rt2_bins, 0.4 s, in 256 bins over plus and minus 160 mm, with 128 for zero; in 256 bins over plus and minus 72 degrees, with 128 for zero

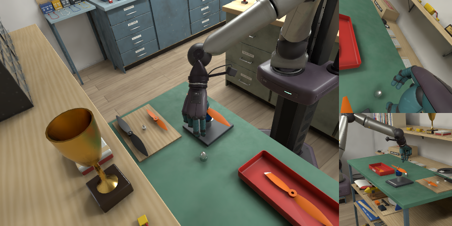R 593 72 141, -1 -1 -100, 75 66 -1, 36, tips 15 21 124, 24 73 125, 7 73 125, -10 40 66, -21 39 59. Camera 905 517 711, -31 -68 -67, -83 53 -15

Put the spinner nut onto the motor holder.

0 134 134 84 128 128 157 158 128 128 128 128 128 128 128 128 128 128 128 128 128 128 128
